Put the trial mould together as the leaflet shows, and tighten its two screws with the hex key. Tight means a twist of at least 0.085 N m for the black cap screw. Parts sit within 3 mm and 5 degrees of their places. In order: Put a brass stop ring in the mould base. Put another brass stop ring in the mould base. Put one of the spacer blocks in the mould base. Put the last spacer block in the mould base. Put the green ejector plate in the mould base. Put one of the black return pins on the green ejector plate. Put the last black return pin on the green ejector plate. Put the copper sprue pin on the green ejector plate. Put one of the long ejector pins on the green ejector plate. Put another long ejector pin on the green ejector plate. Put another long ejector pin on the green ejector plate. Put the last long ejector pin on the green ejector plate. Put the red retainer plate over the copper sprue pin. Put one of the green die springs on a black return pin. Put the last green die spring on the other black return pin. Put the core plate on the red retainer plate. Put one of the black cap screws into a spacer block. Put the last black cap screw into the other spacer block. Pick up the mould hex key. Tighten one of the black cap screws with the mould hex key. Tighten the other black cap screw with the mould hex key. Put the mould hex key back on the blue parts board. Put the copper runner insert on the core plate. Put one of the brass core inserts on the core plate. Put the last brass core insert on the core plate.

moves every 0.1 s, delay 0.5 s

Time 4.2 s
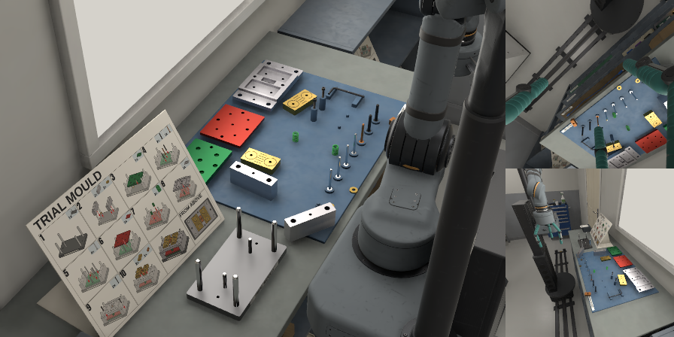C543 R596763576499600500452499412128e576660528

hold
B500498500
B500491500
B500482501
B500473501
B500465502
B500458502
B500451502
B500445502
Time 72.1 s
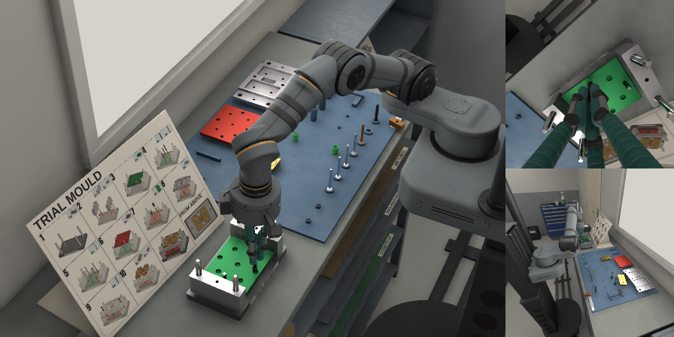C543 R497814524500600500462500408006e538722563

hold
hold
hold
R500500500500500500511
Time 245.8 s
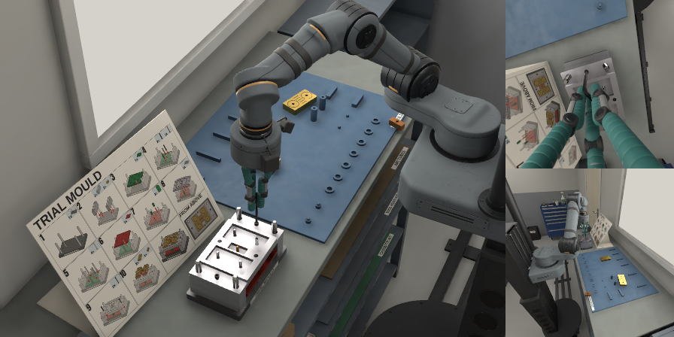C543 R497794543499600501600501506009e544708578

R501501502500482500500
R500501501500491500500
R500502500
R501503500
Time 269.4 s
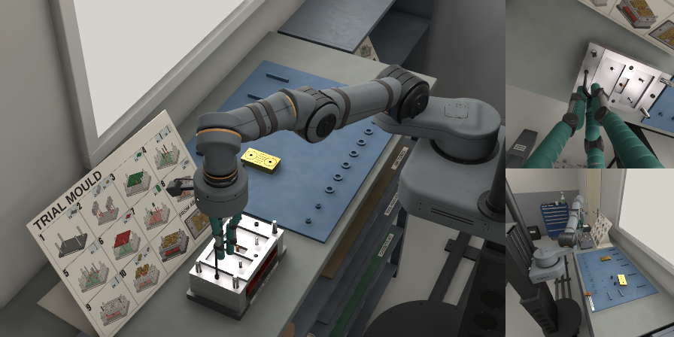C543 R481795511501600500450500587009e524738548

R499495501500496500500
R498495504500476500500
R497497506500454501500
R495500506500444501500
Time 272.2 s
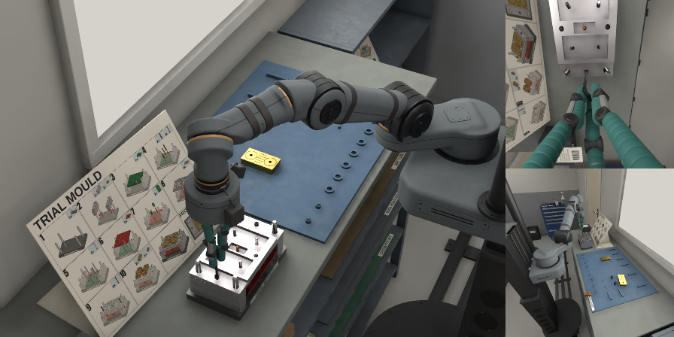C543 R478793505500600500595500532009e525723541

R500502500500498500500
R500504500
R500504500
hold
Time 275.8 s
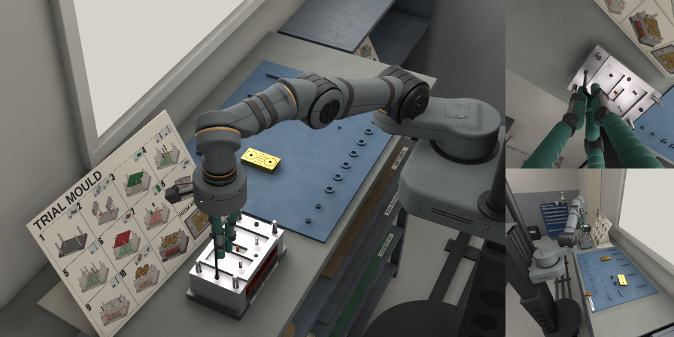C543 R481795512500600500431500572009e525731550

R500498500
R499495501500496499500
R498495503500475500500
R497497505500453501500
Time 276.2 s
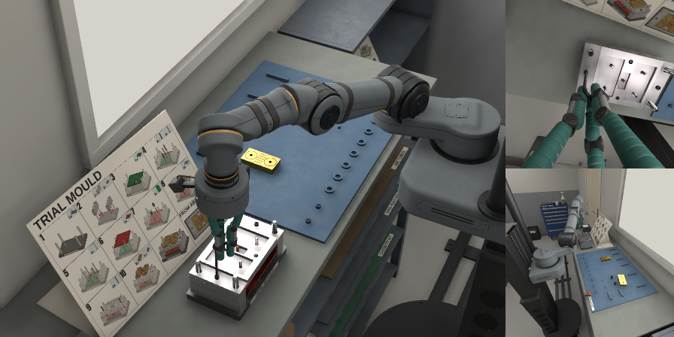C543 R481795511500600500454500589009e525734548

R496499506500444500500
R493499505500442500500
R492500503501442500500
R492500502501442501500e497497497
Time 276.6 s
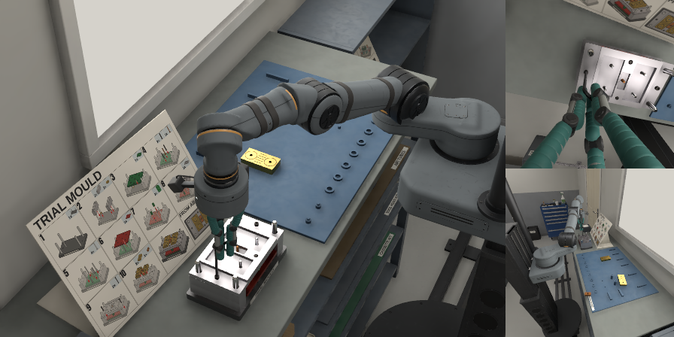C543 R481794511501600500452500588009e525733548

R492500500500442501500e495500496
R492500499500442500500
R492500497501442500500
R493500494501442501500
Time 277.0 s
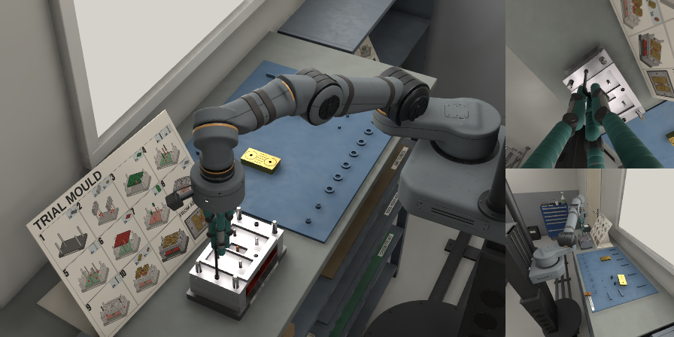C543 R479794513501600500404501527009e525728550

R495499493500442500500
R497499493501442500500
R498500492501442500500
R500500492501442500500
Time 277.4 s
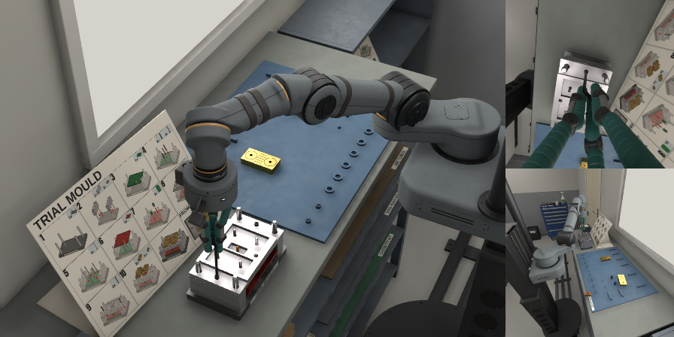C543 R476794513500600500418500442009e523727548

R502500492500442500500
R504500493500442500500
R505500494501442500500e504500498
R506500495501442500500
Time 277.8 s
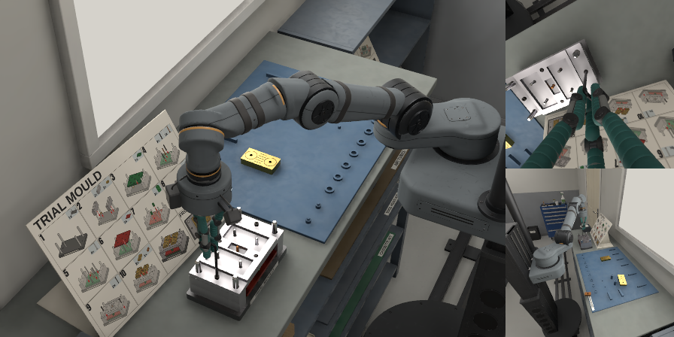C543 R474794511500600500494500400009e522726543

R507500497500442499500
R508500498500442499500
R508500500501442500500
R508500502501443500500
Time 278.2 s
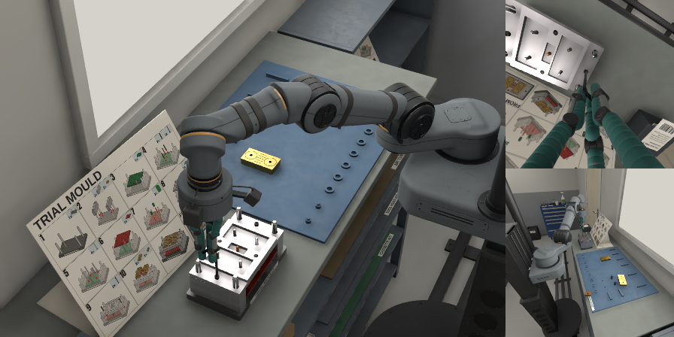C543 R474794507500600500574500433009e523726540

R507500503500450500500
R505500503500460500500
R503499503500472500500
R502500502501483500500
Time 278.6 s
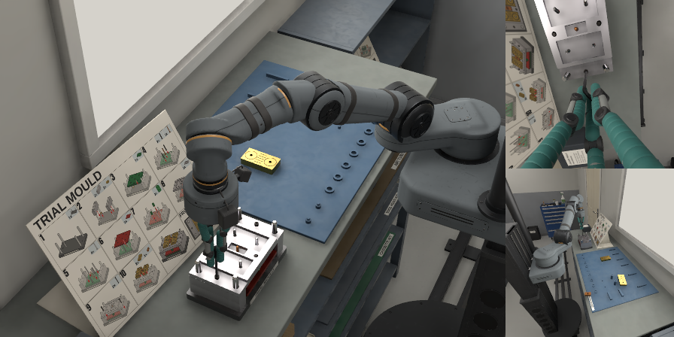C543 R477794505500600500599500515009e525724541

R501502501500492499500
R500503500500497500500
R499503500
R500503500
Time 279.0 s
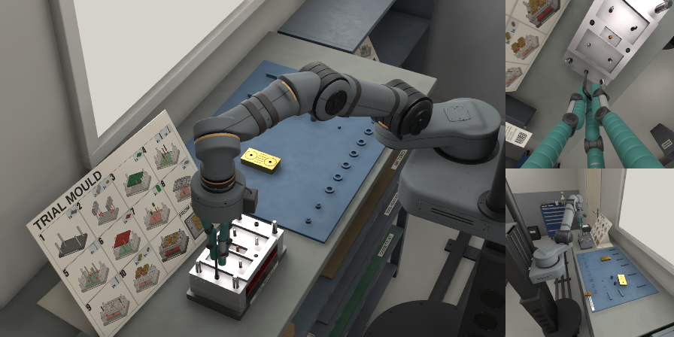C543 R480794506500600500561501579009e528720543

R500502500
hold
hold
R499500499500512500500
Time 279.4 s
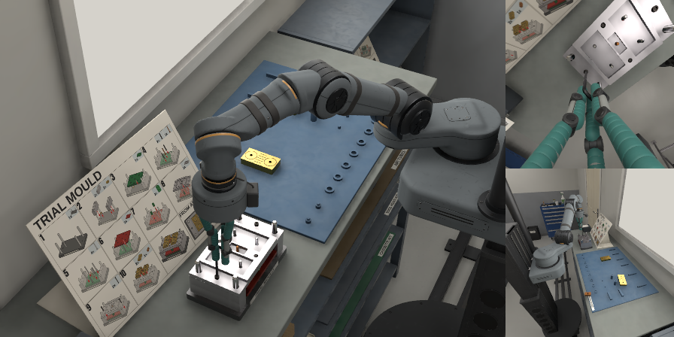C543 R481794507500600500547500588009e528720543

R497500498500525500500
R496500497500535500500
R494501497500543500500e495510496
R493501498500550500500
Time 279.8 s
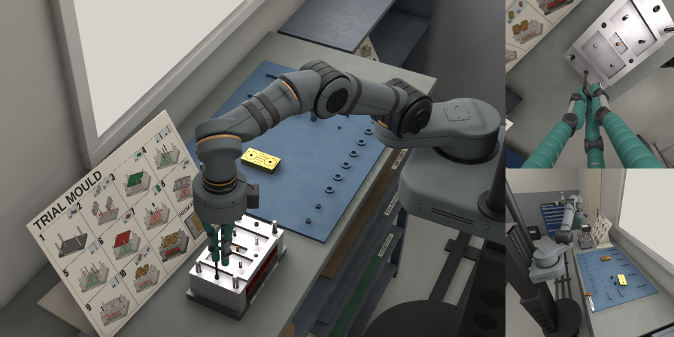C543 R481795507500600500547500588009e528720543

R492501499499554500500
R492501501499555500500
R493501502500556500500
R493501504500556500500
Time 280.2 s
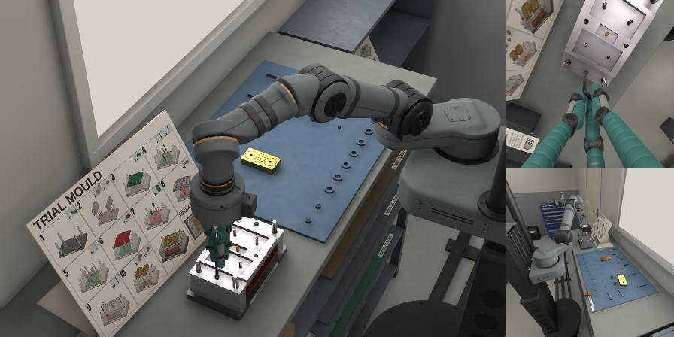C543 R479795506500600500579500561009e527721542

R494501505500556501500
R496501507500556501500
R497501507500556500500e498504506
R498501508499556500500e497504509
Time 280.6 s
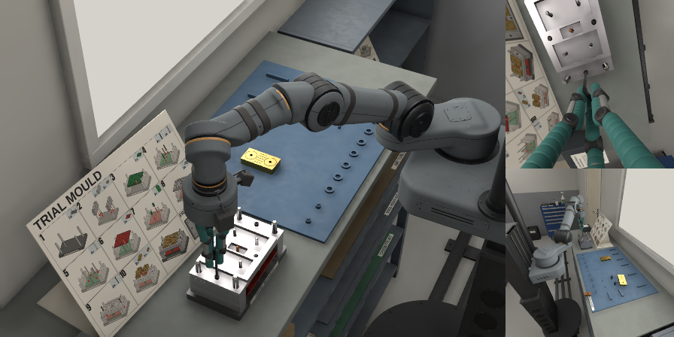C543 R476795506500600500596500473009e524726540

R500501508499556500500
R502501507500556500500
R503501506500556500500
R505501506500556500500
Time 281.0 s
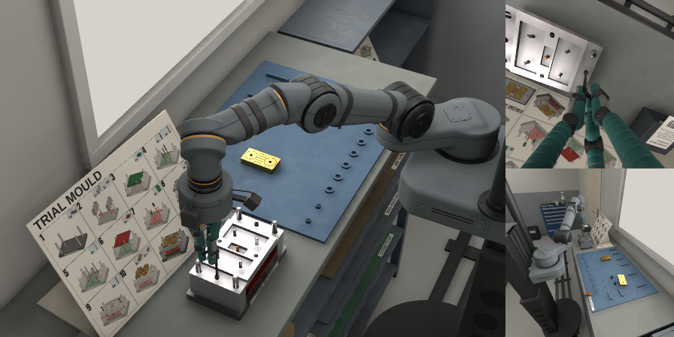C543 R474795508499600500551501414009e523726541

R506501505499556500500
R507501503499556500500e503503509
R508501502499556499500
R508501500499556499500
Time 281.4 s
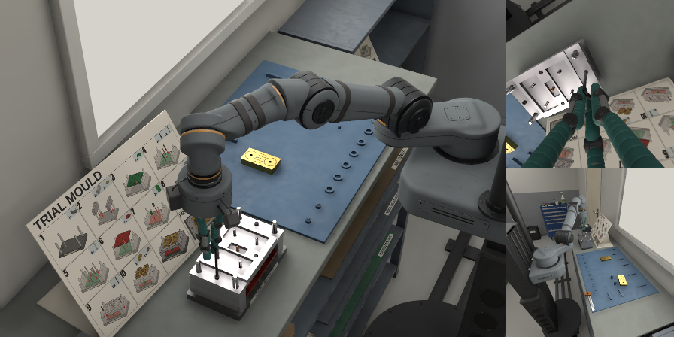C543 R474795512500600501458501409009e523726545

R508501498500556499500
R507501496500556500500
R507501495499556500500
R505501494499556500500
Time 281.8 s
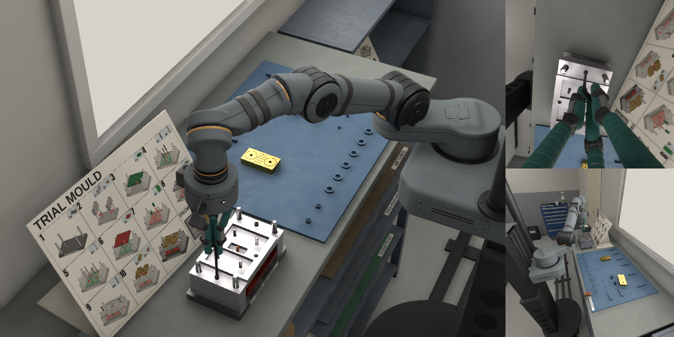C543 R477795514500600500407500462009e524726548

R503501493499553499500
R502501495500533500500
R500501498500511500500
Re499504500
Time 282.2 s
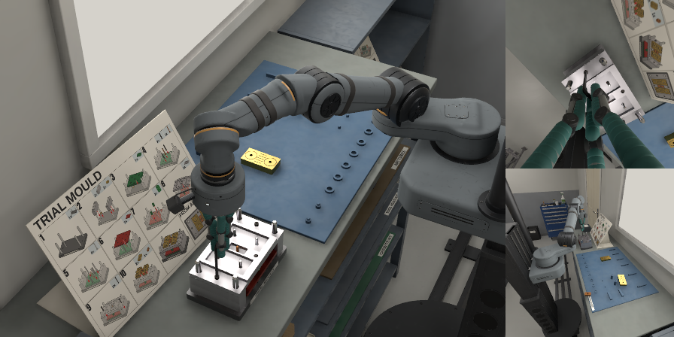C543 R481795512500600500416500555009e526728550

hold
R500501500
R500500500
R500497500
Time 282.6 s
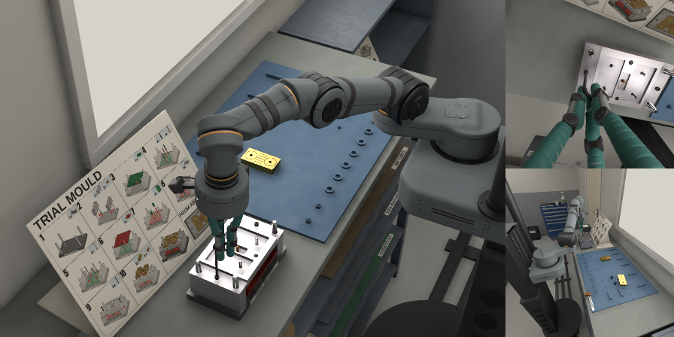C543 R482795510500600500454499589009e526729549

R499495501500496500500
R498495503500475500500
R497498506500453500500
R495499506500444500500
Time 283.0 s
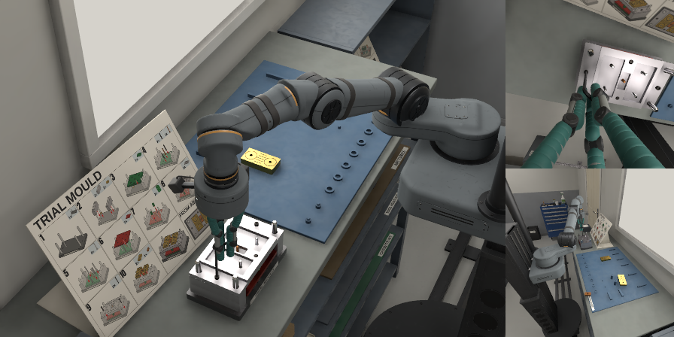C543 R482795511500600500454500589009e526730549

R493500505500442500500
R492500503500442501500
R492500501500442501500
R492499500501442500500e496502495
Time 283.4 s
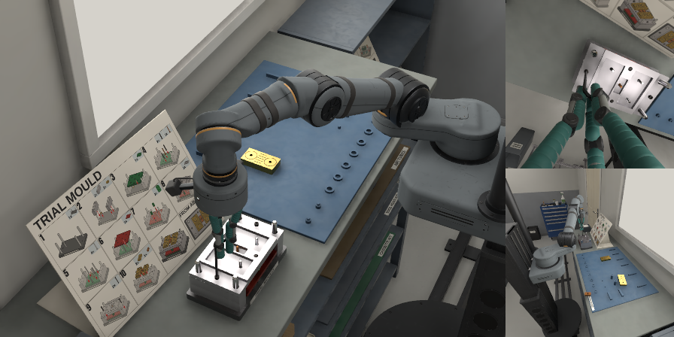C543 R481794511501600500432500573009e526729549

R492499498501442500500
R492500496501442500500
R493501495500442500500
R495500494500442500500
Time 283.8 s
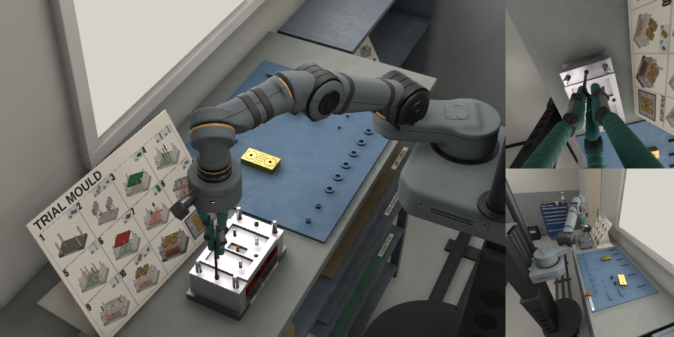C543 R478794513500600500400500494009e525725549

R497500493500442501500
R498500492501442501500
R500500492501442500500
R502500492501442500500
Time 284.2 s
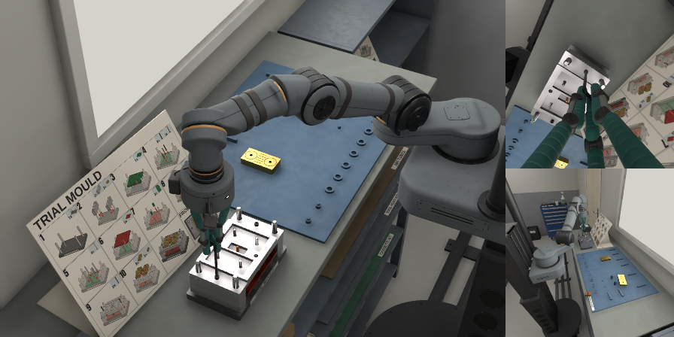C543 R475794512501600500442501418009e523726546

R503500493501442500500
R506499494501442499500e503501496
R507500495501442499500e504499499
R507500497500442499500e504495502
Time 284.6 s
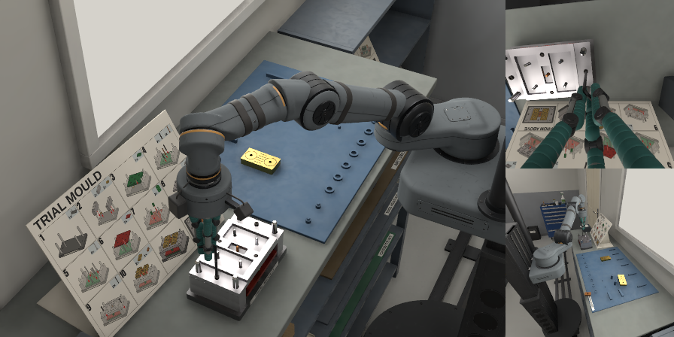C543 R473794509499600500527500404009e523726542

R508500498500442499500e505494503
R508500500500442500500
R508500502500443500500
R507499503500450500500
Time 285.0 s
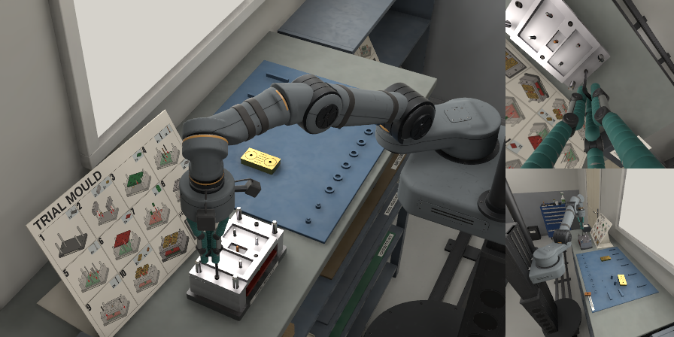C543 R475794506499600501592501461009e524725540

R505500504501460500500
R503500502501472500500
R501500501500483500500
R501501501500492500500
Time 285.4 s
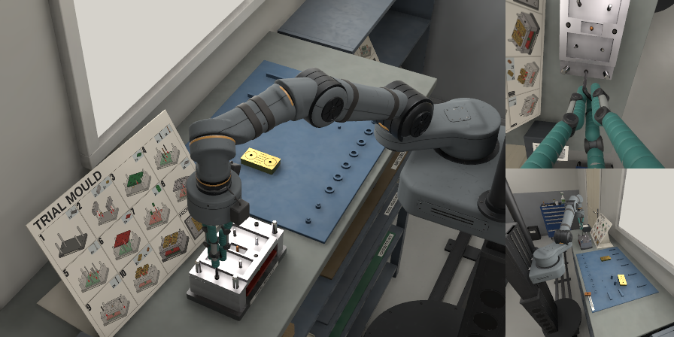C543 R479794506500600500583501556009e526722542

R500502501500497500500
R500503500
R500504500
hold
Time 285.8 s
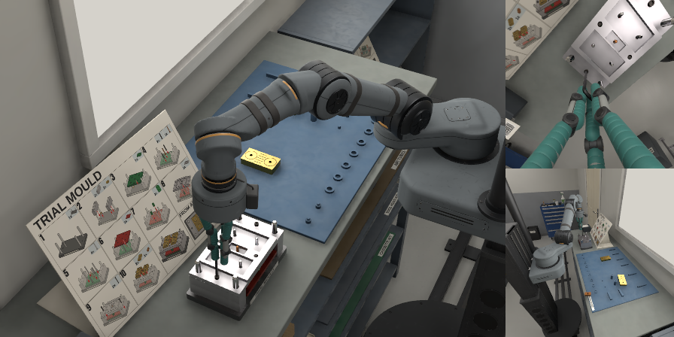C543 R481794507500600500551500586009e528720543

hold
hold
R498500499500512500500
R497500498500525500500
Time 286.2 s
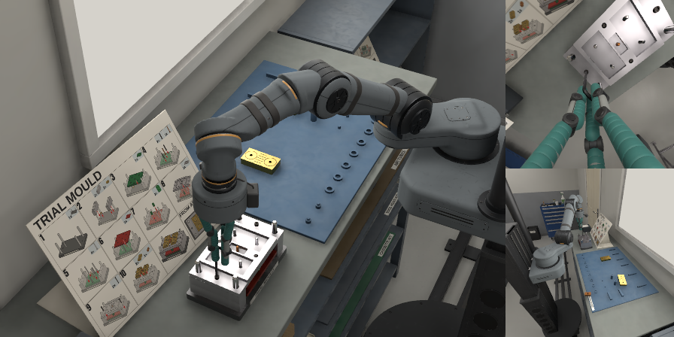C543 R481795507500600500547500588009e528720543

R496500497500535500500
R494500497500543500500
R493500498500550500500
R492500499500554501500
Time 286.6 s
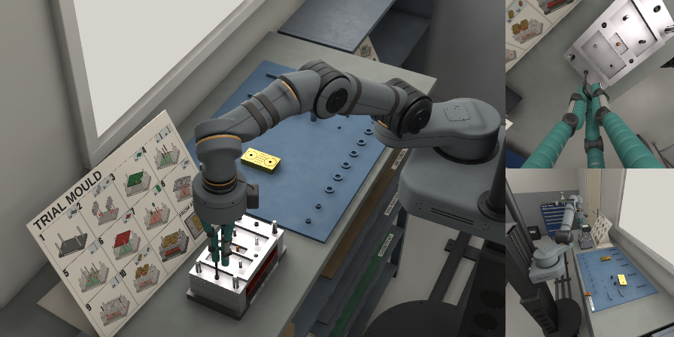C543 R481795507500600499549501587009e528720544

R492500501500555501500e495509498
R492500503500556501500
R493500504499556500500
R494500505499556500500
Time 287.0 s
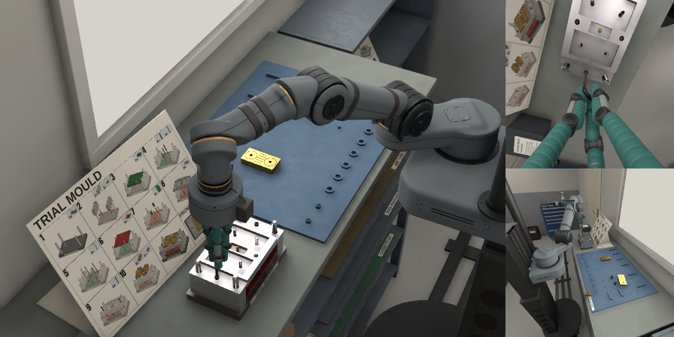C543 R478795505500600500593500536009e526723541

R496500506500556500500
R497500507500556501500
R499500507500556501500
R500500508499556500500e498502510
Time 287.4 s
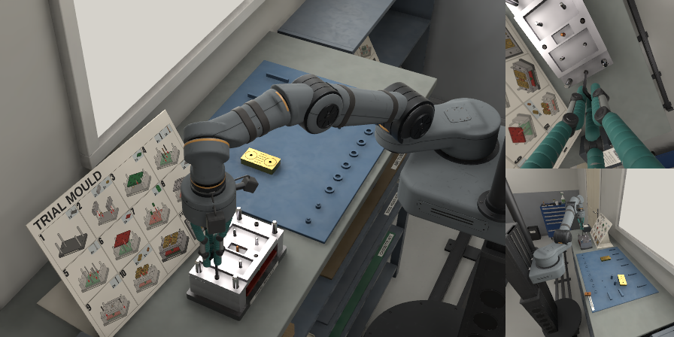C543 R475795506500600500593500463009e524725540

R502500507499556500500e499502510
R503500507499556500500
R505500506499556500500
R506500505499556500500
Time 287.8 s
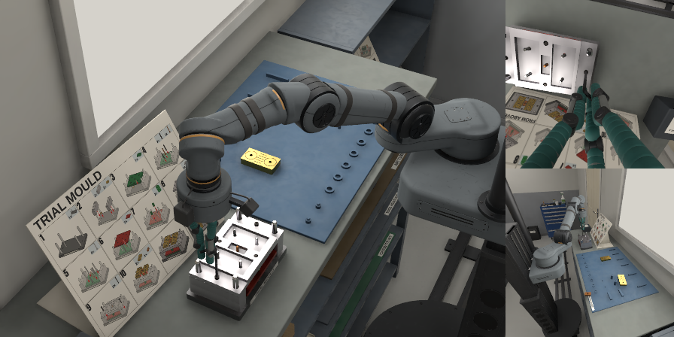C543 R473795509499600501532501405009e523726541

R507500503499556499500
R508500502499556499500
R508500499500556499500
R508500498500556500500
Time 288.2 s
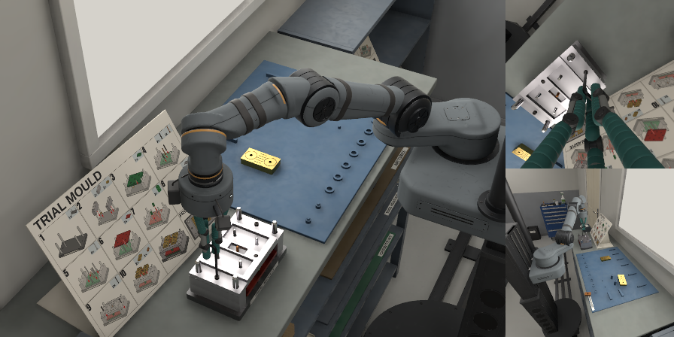C543 R474795512500600500449500414009e523726545

R507500496499556500500e503504503
R506500495498556500500e501506502
R505500494498556500500e501508501
R504500493499552500500e500506497
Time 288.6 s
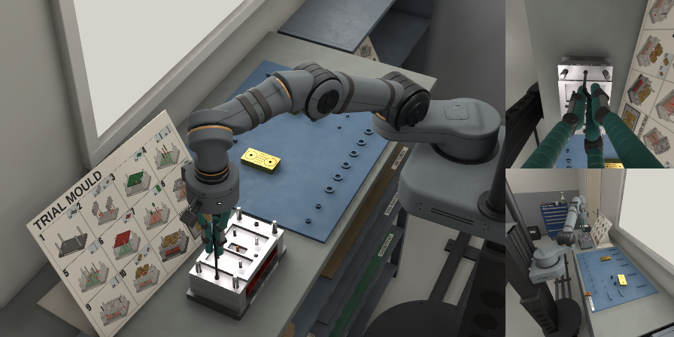C543 R478795514500600500400500493009e525725549

R502500495499532500500e500503498
R500500498499511500500
hold
R499500500500500500500
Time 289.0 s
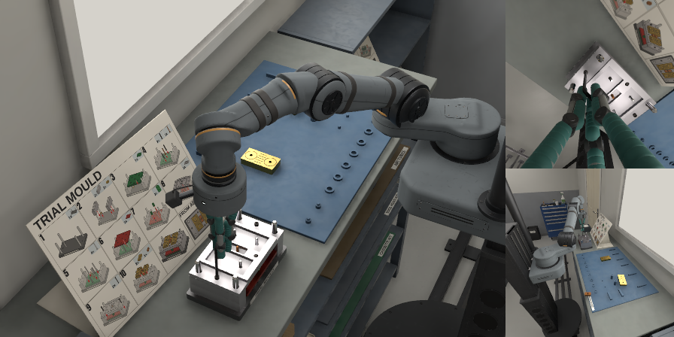C543 R481795512500600500423500563009e526726550

hold
hold
R500497500
R499495501500496501500
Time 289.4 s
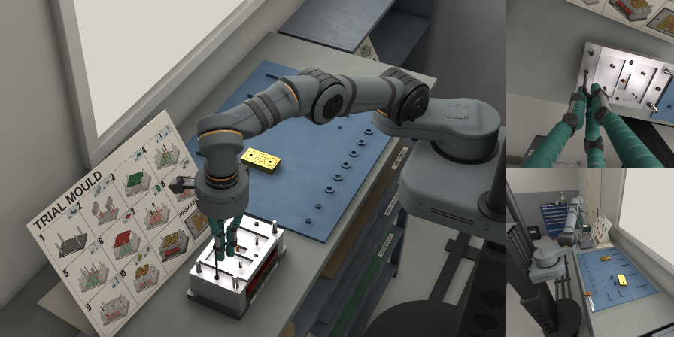C543 R482795511500600499453501588009e526728549

R498495503500476501500
R497498506500454500500
R495500506500444499500
R493500505501442500500
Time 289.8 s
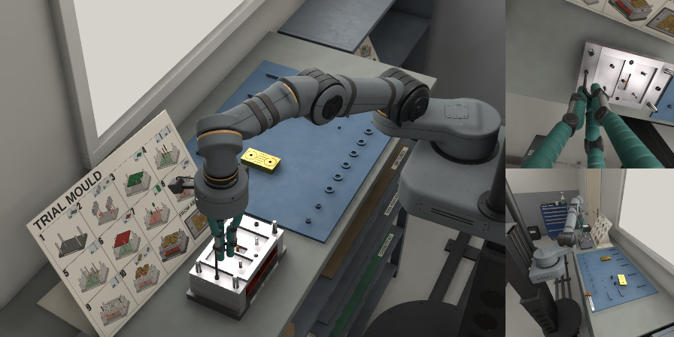C543 R481795511500600500453500588009e526727549

R493500503501442501500
R493500501501442500500
R492500500501442500500
R491500498500442500500
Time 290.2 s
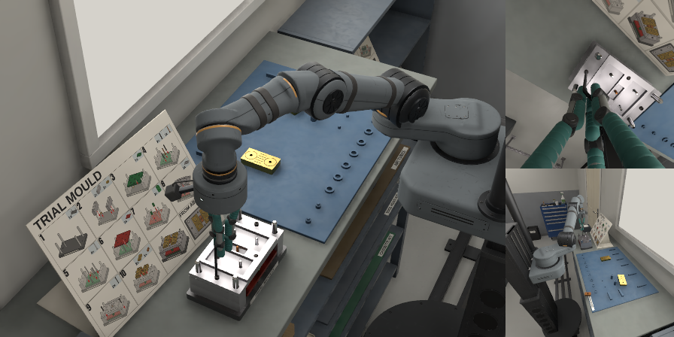C543 R480794512500600500418500557009e526725550

R493500496500442500500
R494500495501442500500
R495500493501442501500
R496500493500442500500
